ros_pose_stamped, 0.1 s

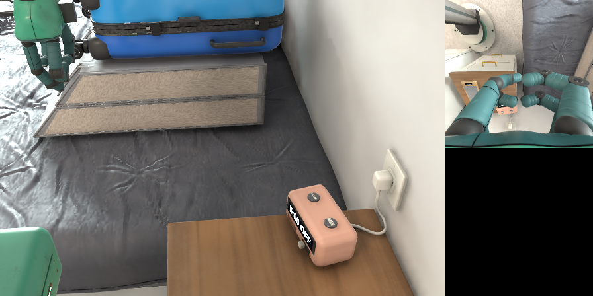R 102 518 317, 2 0 -100, -1 100 0, 0, tips 0 -2 147, 18 12 109, -18 11 108, -18 -11 108. Camera 320 -195 715, 6 79 -61, 100 -8 -1
pose: {position: {x: 0.1023, y: 0.5180, z: 0.3168}, orientation: {x: -0.004, y: 1.000, z: 0.000, w: 0.009}}
gripper: {position: 0.0000}
thumb: {thumb_x: -0.0001, thumb_y: -0.0018, thumb_z: 0.1470}
index: {index_x: 0.0184, index_y: 0.0123, index_z: 0.1091}
middle: {middle_x: -0.0184, middle_y: 0.0107, middle_z: 0.1083}
ring: {ring_x: -0.0184, ring_y: -0.0107, ring_z: 0.1083}

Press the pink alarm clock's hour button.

pose: {position: {x: 0.1440, y: 0.5106, z: 0.3041}, orientation: {x: -0.012, y: 0.999, z: 0.003, w: 0.033}}
thumb: {thumb_x: -0.0002, thumb_y: -0.0011, thumb_z: 0.1465}
index: {index_x: 0.0184, index_y: 0.0121, index_z: 0.1089}
middle: {middle_x: -0.0184, middle_y: 0.0108, middle_z: 0.1082}
ring: {ring_x: -0.0184, ring_y: -0.0108, ring_z: 0.1082}
